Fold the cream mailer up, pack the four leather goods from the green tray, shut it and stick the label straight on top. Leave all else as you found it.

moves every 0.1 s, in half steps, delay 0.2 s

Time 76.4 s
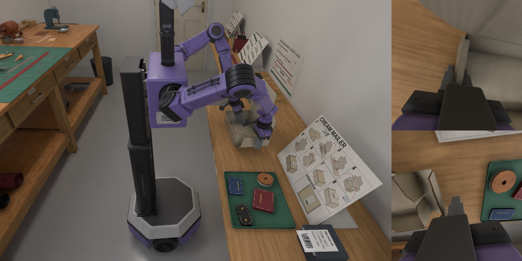C537 R588694475500600499515499401000e543585429 L580711561536593506514501401019e533592598

R491470579500500500510
R492470566
R493474560502500500540
R495484562502500500540
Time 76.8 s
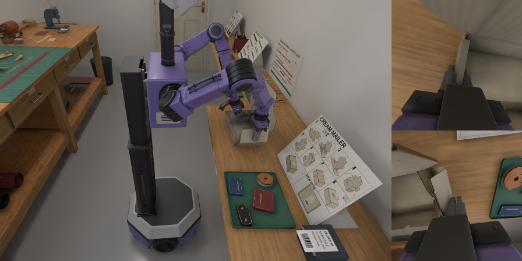C537 R586690487500600499514499401004e545584436 L580711561536593506514501401019e533592598

R495494562500500500540
R495510560500500500540
R496524554500500502528e516516540
R496542550e522526541
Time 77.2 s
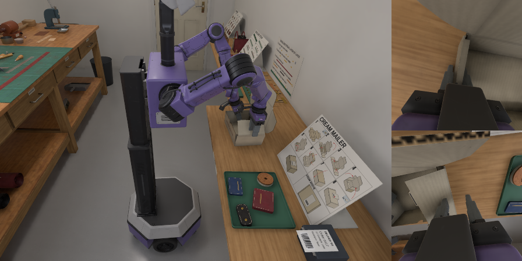C537 R585687496500600499514499401042e545582443 L580711561536593506514501401019e533592598

R497554546500500498523e523530543
R502558538501498488500e513518548
R509554531503498476496
R516552520506500464500
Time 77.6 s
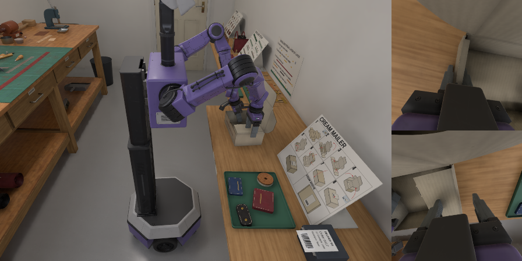C537 R584692504500600499514499401074e548585450 L580711561536593506514501401019e533592598

R521548512507500459500
R515534508506500468500e484486551
R510520503e504504504
Re521522460
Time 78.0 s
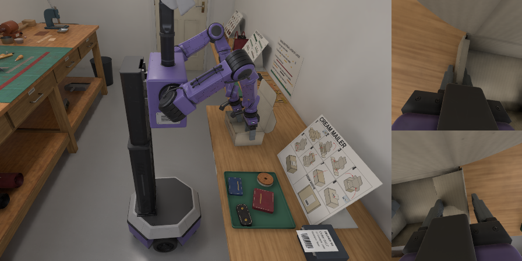C537 R586701508519598502514499401070e547584460 L580711561536593506514501401019e533592598

R508508497501500492496e521522460
R517518494503500478500e501504506
R520524486503500470485
R516528482503498476500
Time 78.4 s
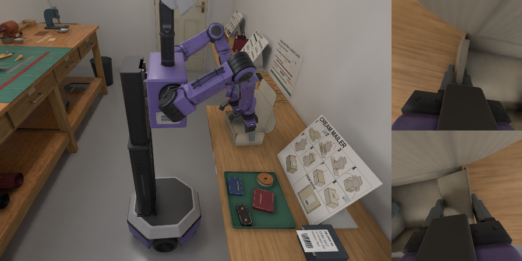C537 R586703509525597503514500401067e548586459 L580711561536593506514501401019e533592598

R510522479501498488482
R506518479
R506516479498500498481
R506514483
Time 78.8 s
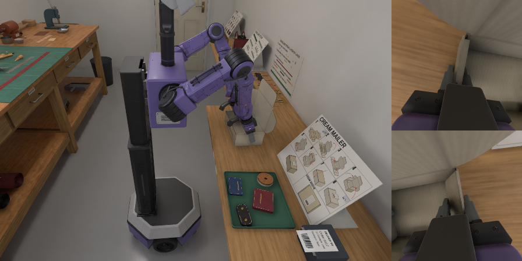C537 R588706507537593505515500401035e546584464 L581711561535593506514501401019e533592598

R505514491498500500490
R505512493498500502489
R505512494
hold
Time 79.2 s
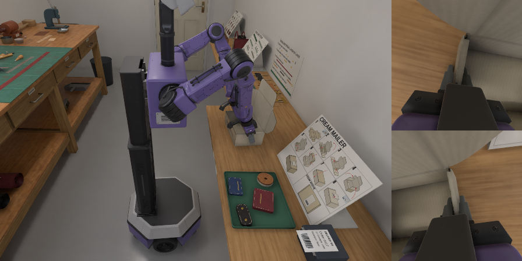C537 R589707504538593506515500401015e546585464 L581711561535593506514501401019e533592598

hold
R504512496
R504512496498500500508
R504518496
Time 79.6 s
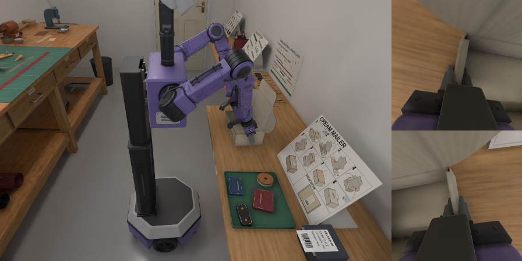C537 R589707504537593506515500401013e546585464 L581711561535593506514501401019e534592597

R504526496
R502534496
R502536496498500502500
R502538496
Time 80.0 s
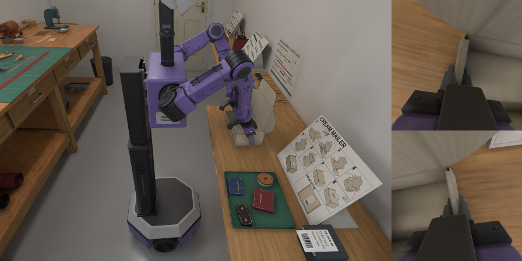C537 R589709504538592506515500401015e547585464 L581711561535593506514501401019e533592597

R504538496
R504536498
R506532499500498496510
R508528497497498494505
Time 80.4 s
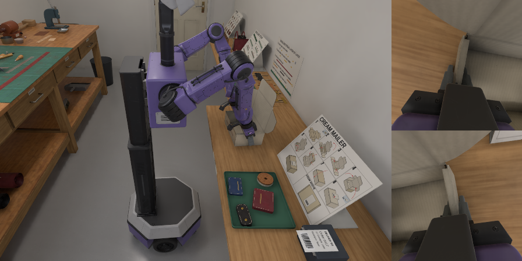C537 R588712504535594505514500401014e548587466 L581711561535593506514501401019e534592597

R509528495489500493500
R509528493487500492500
hold
R508522497497498494500
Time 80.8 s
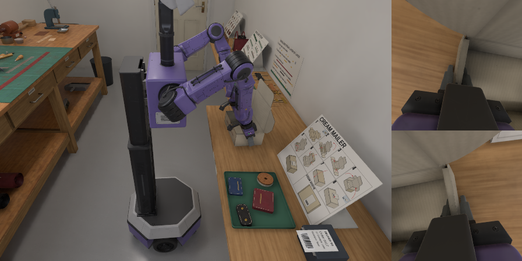C537 R588712504535594504515499401019e548588467 L581711561535593506514501401019e534592597

R508512501501496492500
R508508501503496492500
R510506501
R508508501
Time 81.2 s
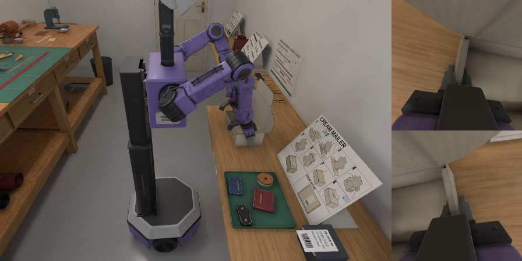C537 R588712503534594503514498401019e548588467 L580711561535593506514501401019e534592597

hold
hold
R506478501500500496515 L504480502498500496515
R506446501502500498500 L504448502496500498500e472466519
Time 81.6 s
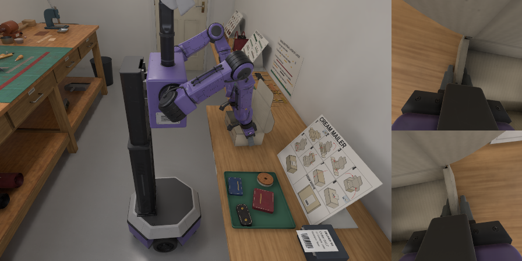C537 R588711504535593504515498401019e548587466 L581711561535593506514501401019e533592598

R504416500502502504500e476452443 L500416502497498506500e455448525
R494398501500502514500e484460414 L492398499496498516500
R486396500497500524500 L486396498497500524500
R486402496497498530506 L486402498495502530500
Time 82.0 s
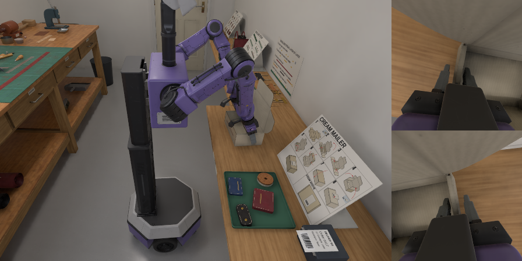C537 R589703504535594504514499401034e545583463 L581704562534594505514500401034e530588600

R490428481495486530500 L487418507497514530500
R492454463495476526506 L486434519499526530497
R492474447494468521500 L483446528499538528500e471520561
R495484439494464519506 L482450532501542526500e473524557
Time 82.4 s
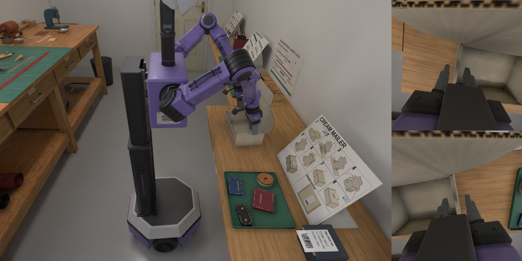C537 R587689502521598503517499402047e544580448 L579688562521598503512500401034e522582606

R495486437494464519500 L482454534501544524500
R497486435494462517506 L484458536502546520500
R498488431492462517500 L484462536502548516500
R496492427492462515506e491526435 L484464536501548512500
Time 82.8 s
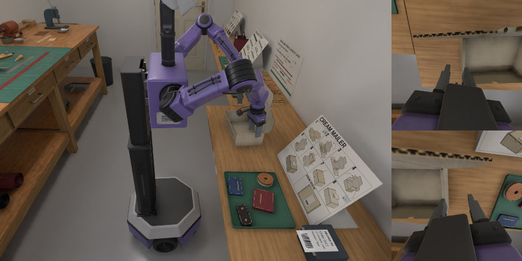C537 R586686493510599502536499407059e543583434 L576680567507600500489501401031e517585615

R498498415494464513500 L484466534501550508500
R497506405495464509504 L484468534502550504500
R498514393497464506500 L484470532502550502500
R497520389498464502504e463536415 L486470533502548502500e470516535
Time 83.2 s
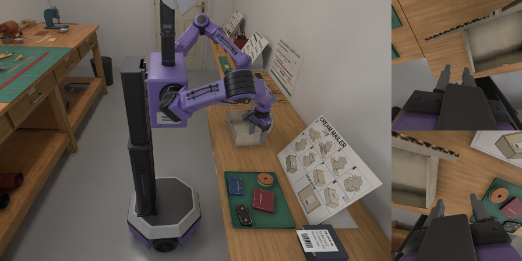C537 R586684481502600500555499416068e542587423 L573674573501600499463500407031e513587621

R497524387498466502500e458542413 L486470533500548502500
R497524387498468500505 L486472533500548500500
R497526385498468500500 L486472533500550500500
R497524385500468500504 L486472533502550500500
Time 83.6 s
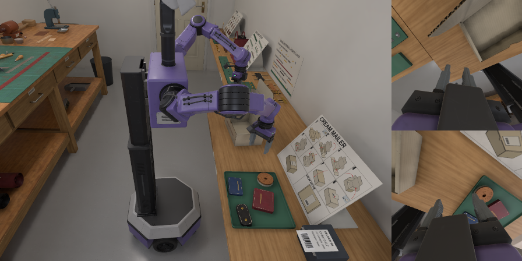C537 R586687465500600500569500427072e536592410 L571670577500600500442500419031e508589627

R495526385500468500500 L486472533502550500500
R497524385498468500504e441556435 L486472533502548500500
R497526387498468500500e442560441 L486472533500548500500
R499524387498466500504e442562447 L486472535500548500500
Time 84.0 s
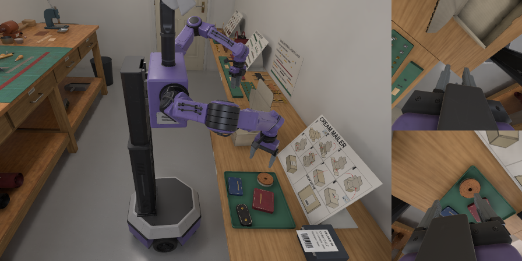C537 R585691444500600500582500443085e528600397 L569665583500600500420500441031e503592631

R499524385498466500500e439560453 L486472535500548500500
R497524385498468500505e444562461 L486472535500548500500
R497524383498468500500e442564465 L486472533502548500500
R496524391498470502500e453558474 L486472531502546500500
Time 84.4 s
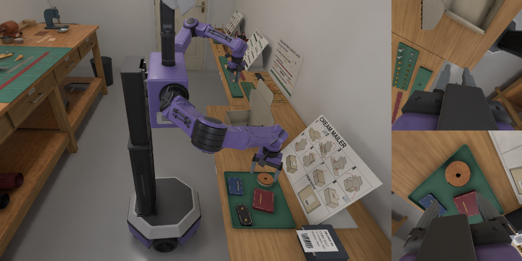C537 R585694429500600500590500457089e518610388 L567661588500600499408500461031e498595635

R499518419498478502500 L492480521502534500500
L495490511
hold
R500500496
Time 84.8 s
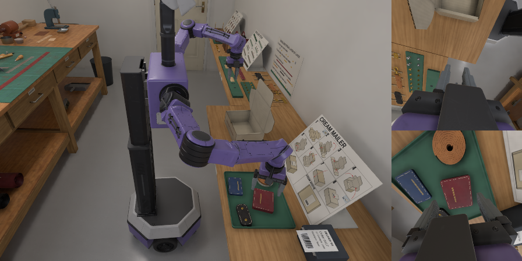C537 R585698410500600500597500474094e510619383 L565656593500600500401500487031e494598638

hold
hold
hold
hold
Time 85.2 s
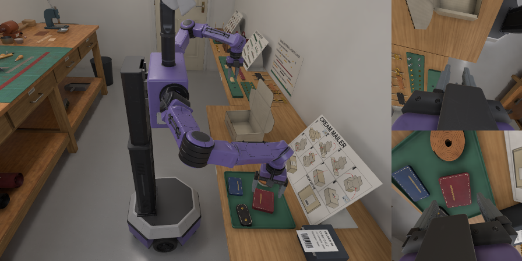C537 R585699409499600499597500475094e509620383 L565656593500600500401500489031e494598638

R498498500 L498498500
L496498500
hold
hold
hold
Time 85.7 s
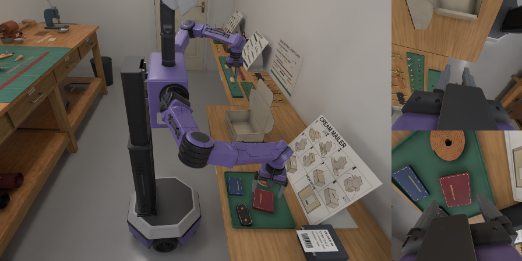C537 R585698409500600499597500475094e509620383 L565656593500600500401500488031e494598638

hold
R500534500502500498500
R500568500
R500586500
R502578500
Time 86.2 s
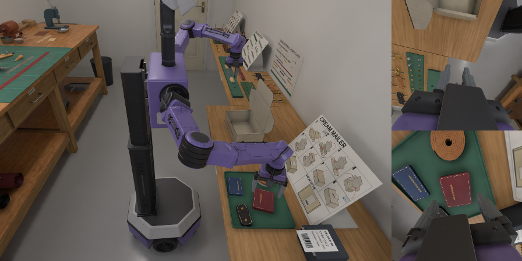C537 R585699409500600499597500475094e509620383 L564656593500600500401500488031e494598638

R502550500
R500526502
hold
hold
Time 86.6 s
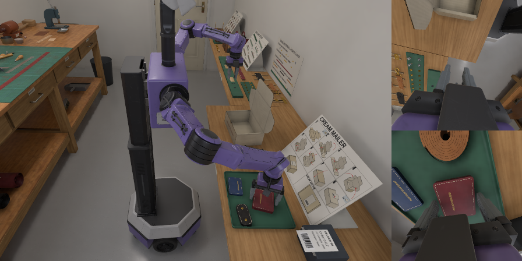C537 R585712409500600500597500475094e514618385 L564656593500600500401500488031e493598638

R500500500
hold
R502500500500500500480
hold
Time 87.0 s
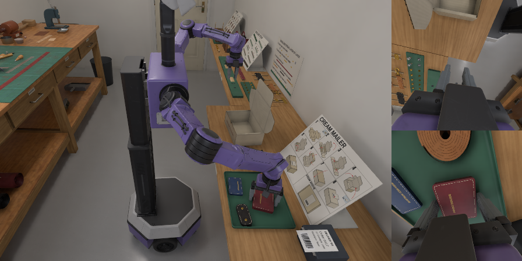C537 R584713409500600500597500475094e514618385 L564656593500600500401500488031e493598638

R500500500
hold
R500492500
R500476500
R500448504
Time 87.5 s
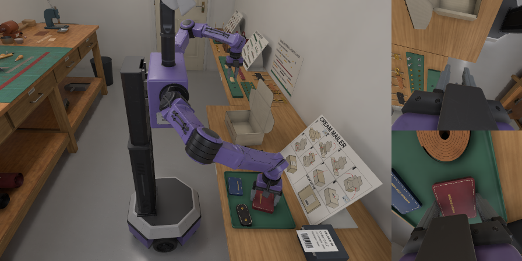C537 R585713409500600500597500475084e515618385 L564656593500600500401500488031e494598638

R496414514
R496410518
R496436516
R497468508
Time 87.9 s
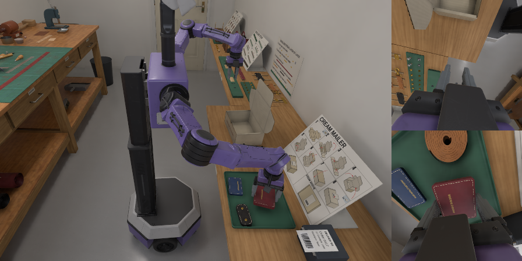C537 R585706410501600500597499475084e511619384 L564656593500600500401500488031e494598638

hold
R500498500
hold
R499498508500498500500
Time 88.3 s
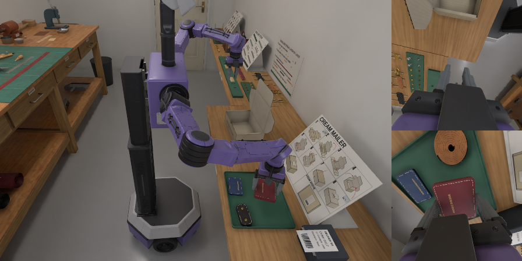C537 R584698412500600500597500475084e509619383 L564656593500600500401500488031e494598638

R501492542500492500500e519482508
R504484585500486500500
R506478620500480500500
R509476634500478500500
R508476640502478500500
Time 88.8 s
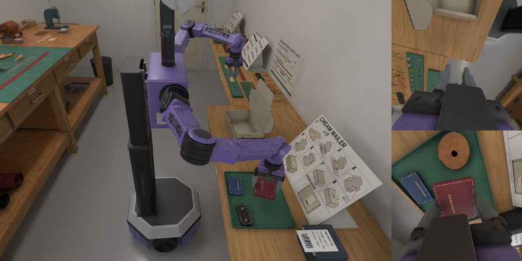C537 R584697417500600500597500478084e511617384 L564656593500600500401500488031e494598638

R506476640502478500500e576444559
R506476638502478500500e575454565 L500498500
R506476638502478498500
R506476640502478498500
